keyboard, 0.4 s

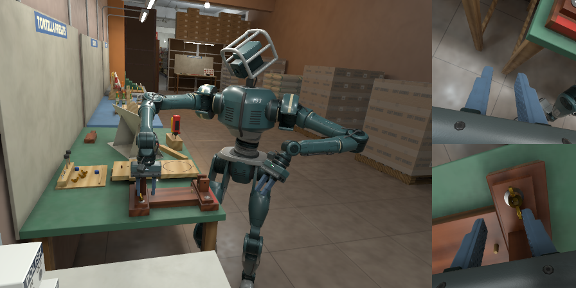R -230 510 978, 0 100 0, -97 0 -26, 44. L 219 480 1006, -51 82 -26, -46 0 89, 28. Base. Camera 1387, 2 29 96, 100 -8 0

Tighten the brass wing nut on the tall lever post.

R> d5 w3 x1
